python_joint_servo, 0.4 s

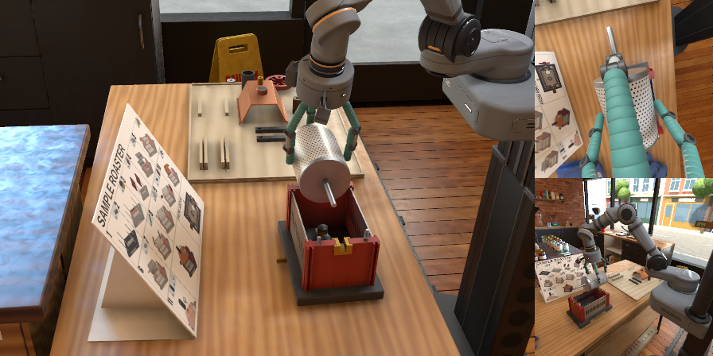R joints -19 -19 31 95 -33 75 81, 516 220 229, 0 -23 -97, -85 -51 12, 115. Torso joints 875. Base. Camera 743 1319 877, -10 -83 -54, -99 11 2
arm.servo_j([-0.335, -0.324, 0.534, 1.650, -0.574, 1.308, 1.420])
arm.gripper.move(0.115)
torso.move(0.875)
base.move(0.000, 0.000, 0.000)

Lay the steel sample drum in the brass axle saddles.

arm.servo_j([-0.405, -0.356, 0.638, 1.649, -0.530, 1.199, 1.563])
arm.gripper.move(0.100)
